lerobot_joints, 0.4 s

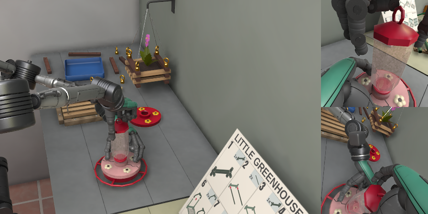R joints 144 50 -142 114 -61 30 168, 492 -134 165, 1 2 -100, 61 79 2, 66, tips 15 6 125, 24 87 126, 6 87 125, -10 40 66, -22 39 59. L joints 55 20 -62 85 74 -43 23, 502 -128 46, -31 -58 -75, -84 54 -7, 76, tips 22 -3 124, 24 -93 125, 11 -94 124, -10 -41 64, -21 -40 58. Torso joints 230. Base. Camera 233 -1127 881, 31 79 -53, 93 -36 2
{"right_j1.pos": 143.5, "right_j2.pos": 49.9, "right_j3.pos": -142.4, "right_j4.pos": 113.5, "right_j5.pos": -60.5, "right_j6.pos": 29.6, "right_j7.pos": 167.9, "right_grip.pos": 69, "right_thumb_x.pos": 14.9, "right_thumb_y.pos": 6.0, "right_thumb_z.pos": 124.6, "right_index_x.pos": 24.1, "right_index_y.pos": 87.5, "right_index_z.pos": 125.6, "right_middle_x.pos": 6.0, "right_middle_y.pos": 87.5, "right_middle_z.pos": 125.5, "right_ring_x.pos": -9.9, "right_ring_y.pos": 40.1, "right_ring_z.pos": 66.0, "right_little_x.pos": -21.6, "right_little_y.pos": 39.4, "right_little_z.pos": 59.1, "left_j1.pos": 55.4, "left_j2.pos": 20.3, "left_j3.pos": -61.8, "left_j4.pos": 85.0, "left_j5.pos": 74.1, "left_j6.pos": -42.8, "left_j7.pos": 22.8, "left_grip.pos": 79, "left_thumb_x.pos": 22.4, "left_thumb_y.pos": -2.9, "left_thumb_z.pos": 124.4, "left_index_x.pos": 24.0, "left_index_y.pos": -92.6, "left_index_z.pos": 125.1, "left_middle_x.pos": 10.6, "left_middle_y.pos": -94.3, "left_middle_z.pos": 124.5, "left_ring_x.pos": -9.7, "left_ring_y.pos": -40.6, "left_ring_z.pos": 64.4, "left_little_x.pos": -21.3, "left_little_y.pos": -39.7, "left_little_z.pos": 57.9, "t1.pos": 229.9, "forward.pos": 0.0, "left.pos": 0.0, "turn_left.pos": 0.0}

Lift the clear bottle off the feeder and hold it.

{"right_j1.pos": 143.5, "right_j2.pos": 50.7, "right_j3.pos": -142.4, "right_j4.pos": 113.5, "right_j5.pos": -60.4, "right_j6.pos": 30.2, "right_j7.pos": 166.9, "right_grip.pos": 63, "right_thumb_x.pos": 14.9, "right_thumb_y.pos": 10.0, "right_thumb_z.pos": 124.6, "right_index_x.pos": 24.1, "right_index_y.pos": 83.5, "right_index_z.pos": 125.6, "right_middle_x.pos": 6.0, "right_middle_y.pos": 82.5, "right_middle_z.pos": 125.5, "right_ring_x.pos": -9.9, "right_ring_y.pos": 40.1, "right_ring_z.pos": 66.0, "right_little_x.pos": -21.4, "right_little_y.pos": 39.4, "right_little_z.pos": 59.2, "left_j1.pos": 55.3, "left_j2.pos": 20.1, "left_j3.pos": -62.4, "left_j4.pos": 83.8, "left_j5.pos": 73.7, "left_j6.pos": -43.2, "left_j7.pos": 22.7, "left_grip.pos": 80, "left_thumb_x.pos": 14.8, "left_thumb_y.pos": -1.8, "left_thumb_z.pos": 124.6, "left_index_x.pos": 23.9, "left_index_y.pos": -92.3, "left_index_z.pos": 125.6, "left_middle_x.pos": 6.1, "left_middle_y.pos": -92.2, "left_middle_z.pos": 125.4, "left_ring_x.pos": -9.7, "left_ring_y.pos": -40.6, "left_ring_z.pos": 63.8, "left_little_x.pos": -21.0, "left_little_y.pos": -39.7, "left_little_z.pos": 57.9, "t1.pos": 229.3, "forward.pos": -0.2, "left.pos": -0.1, "turn_left.pos": 0.0}
